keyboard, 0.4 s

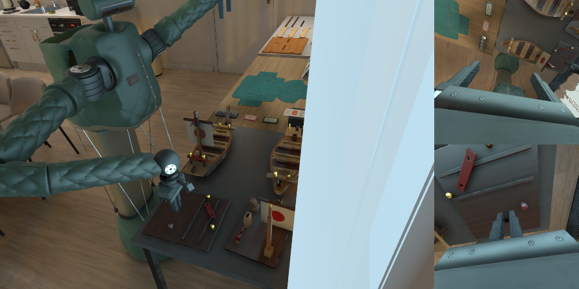R -214 815 759, 0 100 0, -37 0 -93, 13. L 14 284 1343, 0 100 0, -26 0 -96, 110. Camera 907, -5 58 81, 100 8 0

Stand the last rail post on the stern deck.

R> d84 r13 w38 x13 L> a1 w1
